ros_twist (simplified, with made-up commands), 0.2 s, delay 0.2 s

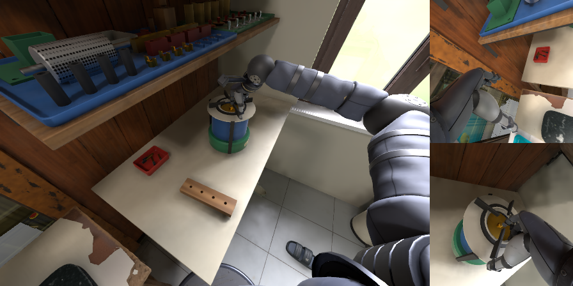R 638 -230 235, 2 -2 -100, 100 2 2, 60, tips 15 -4 124, 15 98 125, 6 44 70, -10 41 60, -22 40 55. L 300 399 432, 0 0 -100, -100 0 0, 96, tips 15 12 123, 21 -106 124, 4 -106 125, -13 -107 122, -28 -104 102. Base. Head -13 46. Camera 129 -19 592, 68 -16 -72, -23 -97 0

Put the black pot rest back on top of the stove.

right_twist: {linear: {x: -0.019, y: -0.001, z: 0.055}, angular: {x: 0.00, y: 0.00, z: 0.00}}
right_gripper: {position: 0.063}
right_thumb: {thumb_x: 0.000, thumb_y: -0.025, thumb_z: 0.000}
right_index: {index_x: 0.000, index_y: 0.023, index_z: 0.001}
right_middle: {middle_x: 0.000, middle_y: 0.000, middle_z: 0.000}
right_ring: {ring_x: 0.000, ring_y: 0.000, ring_z: 0.000}
right_little: {little_x: 0.000, little_y: 0.000, little_z: 0.000}
left_twist: {linear: {x: 0.000, y: 0.000, z: 0.000}, angular: {x: 0.00, y: 0.00, z: 0.00}}
left_gripper: {position: 0.096}
left_thumb: {thumb_x: 0.000, thumb_y: 0.000, thumb_z: 0.000}
left_index: {index_x: 0.000, index_y: 0.000, index_z: 0.000}
left_middle: {middle_x: 0.000, middle_y: 0.000, middle_z: 0.000}
left_ring: {ring_x: 0.000, ring_y: 0.000, ring_z: 0.000}
left_little: {little_x: 0.000, little_y: 0.000, little_z: 0.000}
cmd_vel: {linear: {x: 0.000, y: 0.000}, angular: {z: 0.00}}
head: {pan: 0.00, tilt: 0.00}
